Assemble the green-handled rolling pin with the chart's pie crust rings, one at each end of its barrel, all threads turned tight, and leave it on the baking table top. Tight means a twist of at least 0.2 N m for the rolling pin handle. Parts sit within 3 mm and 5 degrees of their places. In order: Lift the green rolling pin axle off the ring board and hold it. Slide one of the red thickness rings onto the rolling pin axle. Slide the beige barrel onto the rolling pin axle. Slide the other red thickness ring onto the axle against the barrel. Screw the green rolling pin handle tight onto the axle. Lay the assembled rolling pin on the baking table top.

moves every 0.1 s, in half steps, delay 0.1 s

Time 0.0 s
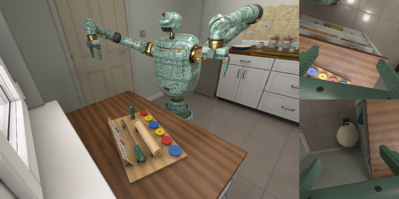C529 R396556521500600500569500428110e425526581 L575563422500600501570501429110e634498463

hold
B500502499
B501508497
B502517494
R503498498 B502526491
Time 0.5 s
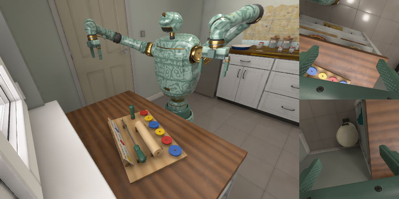C529 R397556520500600500569500427110e426526581 L576563420500600501570500428110e634498462

B503534488
L504500499 B504540485
B505546482
B505552480
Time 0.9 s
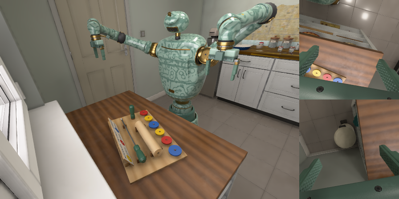C529 R406556514500600500566500425110e436526575 L581563407500600501567501426110e640498449

B506557479
B507561478
B507563477
B507564477
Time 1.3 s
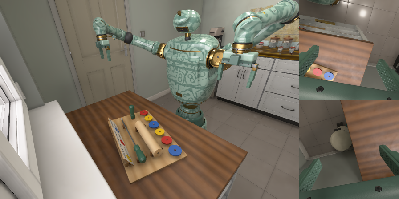C529 R419556504500600500561500421110e453526563 L587563386500600501562501422110e649498425

B507564477
B506562477
B506560478
B506556479
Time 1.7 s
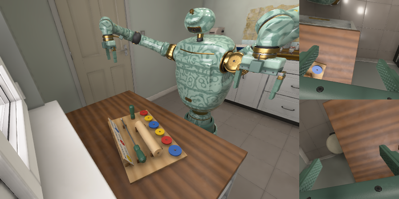C529 R433556492500600500555500417110e471526549 L593564363500600501556501417110e657498397

B506551481
B505546483
B504540486
B503532488
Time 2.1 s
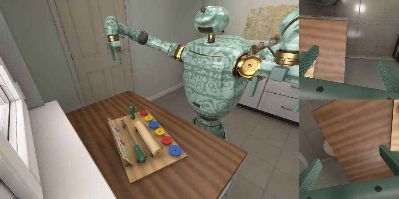C529 R443556482500600500551500414110e485526536 L595564344500600501552501415110e662498374

B502524491
B501516494
hold
hold
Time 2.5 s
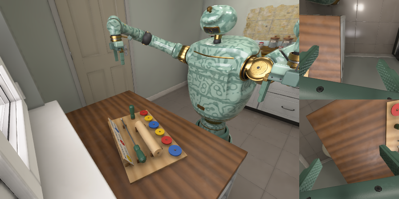C529 R448556477500600501549500413110e492526529 L597564336500600501550501413110e664498362

hold
hold
hold
hold
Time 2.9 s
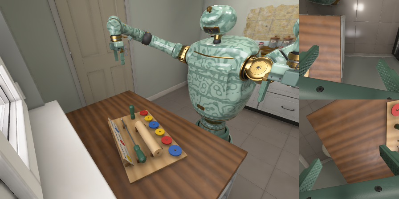C529 R448556478500600500549500413110e492526529 L597563337500600501550501413110e664498362

L500498500
L497498495500502503500
L491496485501506508500
L488496477501510511500
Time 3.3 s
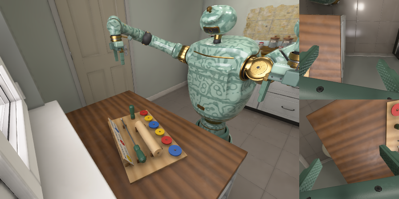C529 R448556478500600500549500413110e492526529 L596563336499600501549502413110e664498362

L484494469502514514500
L477494461501516518500e513544459
L474494453502518522500e513558452
L470498445501520524500e510566446
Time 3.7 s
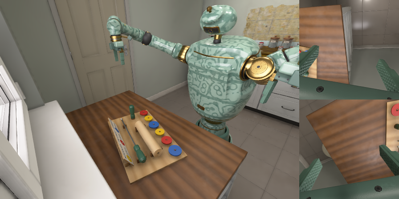C529 R448556478500600500549500413110e492526529 L592562329487599503539508408110e666505355

L466500440501522527500e504572444
L462504436500524528500e498580439
L457510432499526530500e489588437
L451520430498526532500e478594438
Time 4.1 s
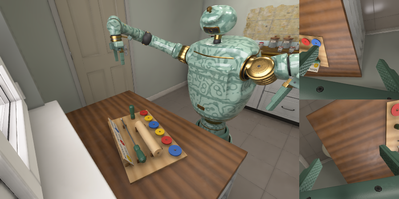C529 R448556478500600500549500413110e492526529 L584563315469595509520516403110e667520343

L446528430499528530500e466602440
L436538436499528530500e450602441
L426546443499530530500
L415554452499530527500
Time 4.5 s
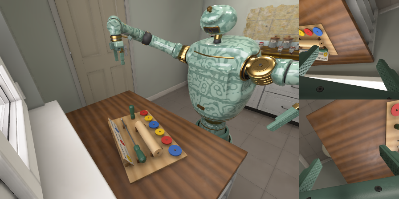C529 R448556478500600500549500413110e492526529 L571570301451585517496518402110e659541330

L406560463497530526500e410594461
L397566478497532523500e402582472
L387566497497534520500e391572482
L381566514497536520500
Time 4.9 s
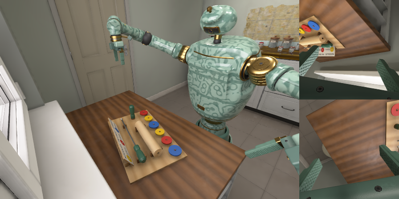C529 R448556478500600500549500413110e492526529 L551583295442576530469514406110e640561322

L378566530496536517500
L378562546496536515500
L380554560494536513500
L387546571493536512500
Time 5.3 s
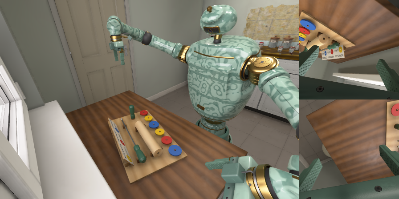C529 R448556478500600500549500413110e492526529 L525597303444569545443507418110e614574322

L396540578492536509500
L406534581492534509500
L416528582492532509500
L429522579492530507500
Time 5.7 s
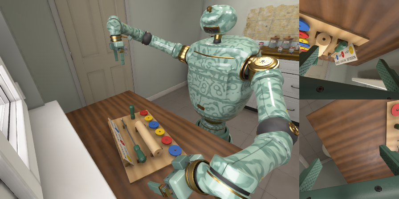C529 R448556478500600500549500413110e492526529 L504606319452568556423499436110e591578328

L441516573493526505500
L456512565493522505500
L466508552495518503500
L476506540497514503500
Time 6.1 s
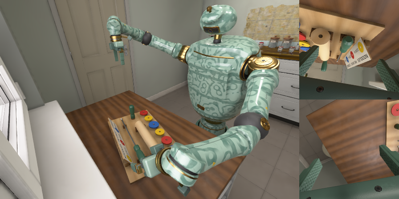C529 R448556478500600500549500413110e492526529 L492609334461569561413493452110e577577336

L483502527497510503500
L494502513
L499498504
hold
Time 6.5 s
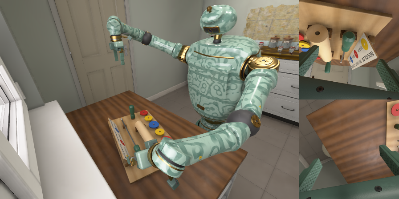C529 R448556478500600500549500413110e492526529 L489610339464569562410491457110e572577339

hold
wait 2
R501500496500494500500
R500502487502484501500
R500504477503472503500
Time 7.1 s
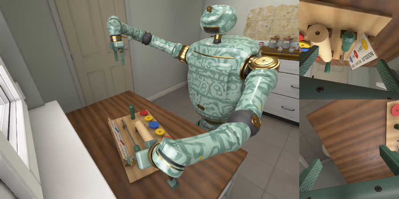C529 R448556477500600500550500413110e492526529 L489610339463569562410491457110e573577339

R500506464503458503500
R501508454503446503500
R502512443505434504500
R504516434506424505500
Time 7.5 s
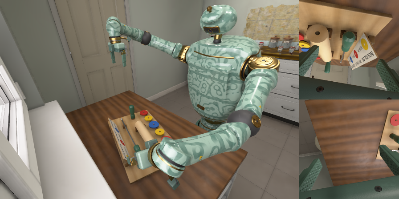C529 R448557470498600503573503432110e490525524 L489610339463569562410491457110e573577339

R507522424506414505500
R512526415506406502500
R518530407507398501500
R525532399509390502500
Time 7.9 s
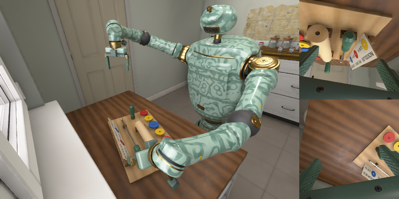C529 R449562454494600505599507487110e488524512 L489610339463569562410491457110e573577339

R531538394509382502500
R541542392507378501500
R551546389507376498500
R557548387506376499500e506510423
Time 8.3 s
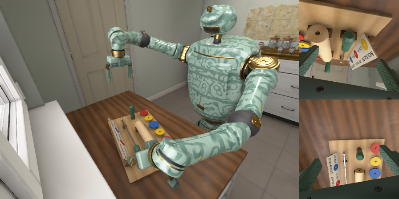C529 R455570432489599504574505567110e487525496 L489610339463569562410491457110e573577339

R567552387506376499500e511510422
R577552392504376498500e514516422
R582554399504380498500e518518427
R586552405500384500500
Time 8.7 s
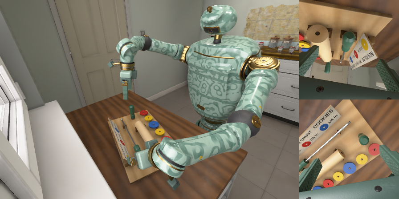C529 R469582408489599500492499600110e489528479 L489610339463569562410491457110e573577339

R590550413498390499500
R591544422498396499500
R589544431497402500500e525518443
R587540439496412499500e525516453
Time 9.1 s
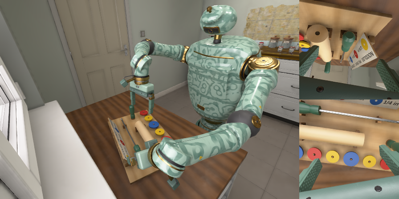C529 R487592389493600494421499562110e494533465 L489610339463569562410491457110e573577339

R580532452496424499500e521518461
R572526458493432499500e519514467
R560522466493444499500e517510473
R548518475496456499500
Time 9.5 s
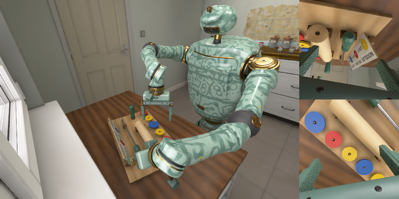C529 R504600378499599489400500507110e499536456 L489610339463569562410491457110e573577339

R537514483497470500500
R523508490497482500500
R511502496498492499500
hold
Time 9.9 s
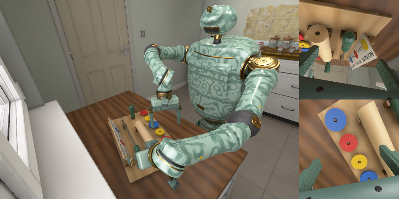C529 R512603374502599487402500483110e502538452 L489610339463569562410491457110e573577339

R502498501500500500500
hold
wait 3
R500498503
hold
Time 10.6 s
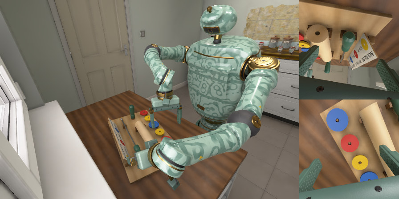C529 R513603373503599486402500481110e502538452 L489610339463569562410491457110e573577339

hold
hold
R500490503500500500460 L502492507500500500460
R499484504500500500460 L502490517500500500460
R500502503500500500465 L496502527500500500460
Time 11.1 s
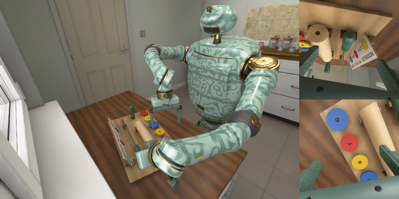C529 R512603374503599487402500481101e501538452 L489609340463569562410491457108e573577339

R501528498 L488518534500500500464
R501548496 L480532538
R502556494 L479540539
R503560493 L479542539
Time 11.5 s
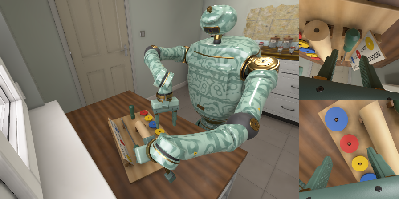C529 R512607374503599487402500481066e501540452 L486613346463569562410492457041e573581341

R503558493 L480540538
R502554494 L480536535
R501548498 L482534532
R501538498 L486526527
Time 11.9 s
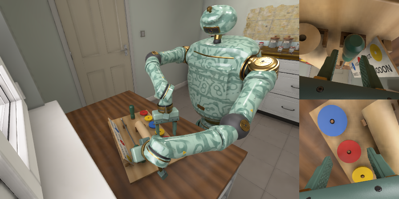C529 R513620372503599487402500481066e502548449 L482621354464569562410492457041e570585346

R500528500 L491518518
R502514501 L495508509
R502504501
hold
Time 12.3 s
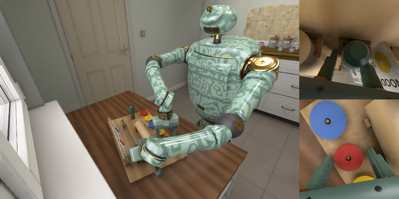C529 R513626372503599487402500481066e503552448 L480626358463569562410492457041e568586349

hold
L500500500
hold
R502498501500500500460 L502498501500500500460
R500498500500500500460
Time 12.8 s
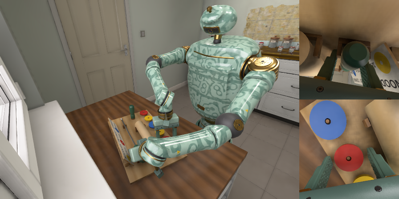C529 R513627372503599487402500481066e503552448 L479626358463569562410491457038e568586349

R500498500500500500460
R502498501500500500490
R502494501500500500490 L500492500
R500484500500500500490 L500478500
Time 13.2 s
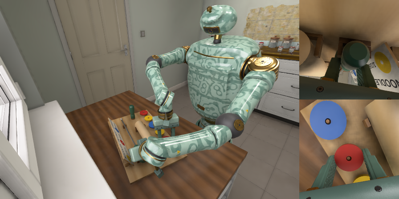C529 R513626372503599487402500481050e503552448 L480626358464569562410492457027e568586349

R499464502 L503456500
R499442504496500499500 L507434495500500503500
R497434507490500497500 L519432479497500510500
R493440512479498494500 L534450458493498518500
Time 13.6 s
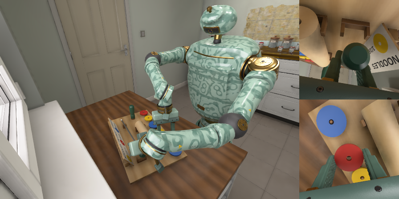C529 R512617372503599484402500481051e502548450 L480616357462569562410490457026e569584346

R489446517470496489500 L549470439493498525500
R487450520466496488500 L556480430492500529500
R485452522464498487500 L559484430491500531500
R487454520464498487500 L557484433491500531500
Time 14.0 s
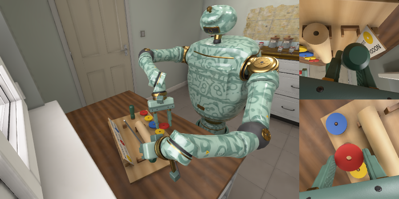C529 R510606376510593464402503479050e492545464 L491610344449565557415471457026e583589338

R486454517463496486500 L554484436489500530500
R487456516463496486500 L555482439489498530500
R487458516464496487500 L552480445491498531500
R489460514463496488500 L551480449489500532500
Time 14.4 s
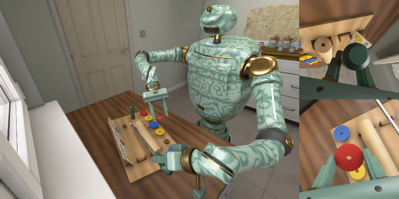C529 R507597379520578441403506475050e485550481 L502606330435556552424449459026e599594333

R490462512463496488500 L546480455489500530500
R488464511464496487500 L545480460489498530500
R491466508463496486500 L543478465491498531500
R493468505463498486500 L542476470491500531500
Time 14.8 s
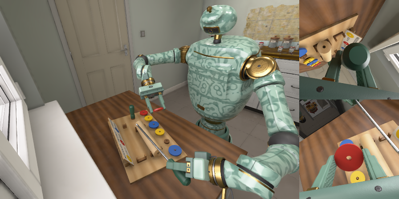C529 R504589382529558423405508470050e482559494 L512602320423543547438430464026e611597333

R495472503463498488500 L538476479489500530500
R496476502463496488500 L534476486488498531500
R496478499463496486500 L533474494489498532500
R495482496463496486500 L531472499491500531500
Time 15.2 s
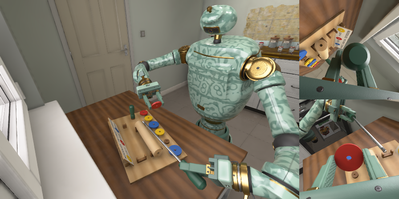C529 R503583382535533412406508466050e484572502 L520597316414528543457415470026e619602336

R497486495463496488500 L527472504492500529500
R498488493468498489500 L524474509491500527500
R499490494475498490500 L518478509492500522500
R500494497482500493500 L512484507496500515500
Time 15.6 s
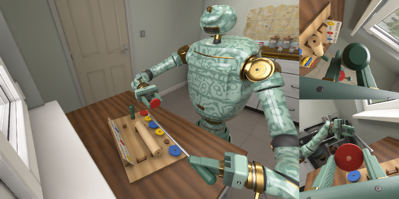C529 R502580381539507408408507462050e490588502 L526592316410513541475406476026e623608341

R503498500490500497500 L506490505498500509500
R503500500496500499500
R503498500
hold
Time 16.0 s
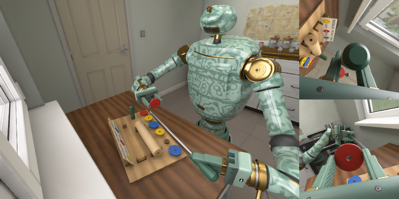C529 R502580380539500408408507461050e494594501 L527590317409509541480405477026e623610343

L502498501
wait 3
R500500500497498503500 L502498501500504503500
R500500500497498507500 L503496503502508504500
R502498501494498513500 L503496503502512504500
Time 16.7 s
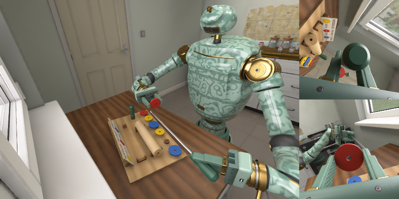C529 R502580380539500408408506461050e494594501 L527590317410508542481405477026e623610343

R502498501492498517500 L503496503503514503500
R502498501494498513500 L502498504503512503500
R500498500497498510500 L503498503502508501500
L503498503500504503500
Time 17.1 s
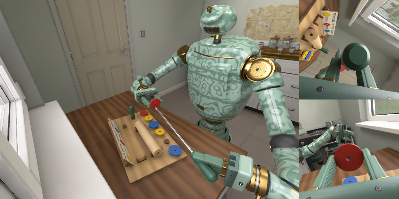C529 R502580380541500409409495459050e494595500 L527590318414505550481405477026e621608341

L502498501502502501500
R502500501499500502500 L502498501500502500500
L502498501
hold
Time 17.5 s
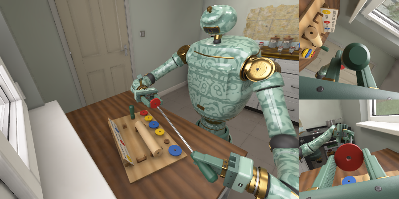C529 R502580380541500409409492459050e494595500 L528590318415504552481405477026e620607341

hold
hold
hold
L500496503
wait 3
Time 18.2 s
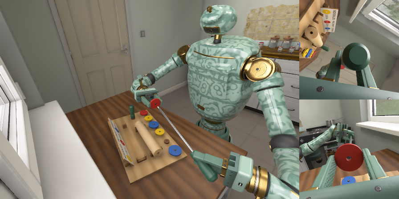C529 R502580380541500409409492459050e494595500 L527590318415505552481405477026e620607341

R505498494
R510498485
R511498480
R511500480
R508500483
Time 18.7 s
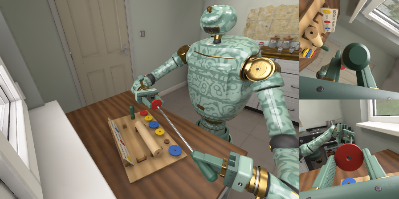C529 R504580377541500409409492459050e494595497 L527590318415505552481405477026e620607341

R507500485
R506500487
R506502489
R505500494
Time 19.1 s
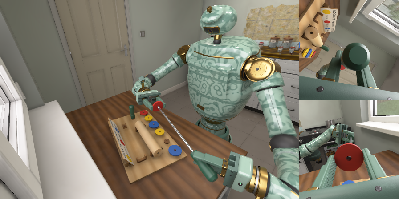C529 R505580374541500409409492459050e495595494 L527590318415505552481405477026e620607341

hold
hold
hold
R505500491
R511502480
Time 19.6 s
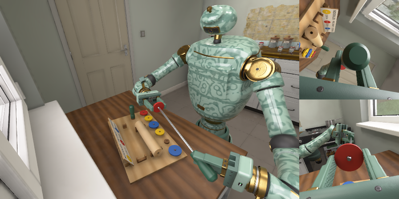C529 R506580373541500409409492459050e495595493 L527590318415505552481405477026e620607341

R515504471
R518504468
R519504467
R521504468
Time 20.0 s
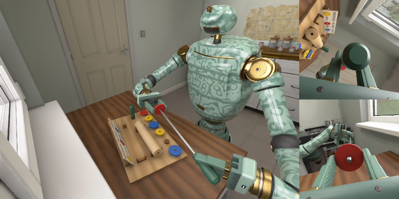C529 R507581369541500409409492459050e495595490 L529590316414505551481405477026e621607340

R519502474
hold
hold
hold
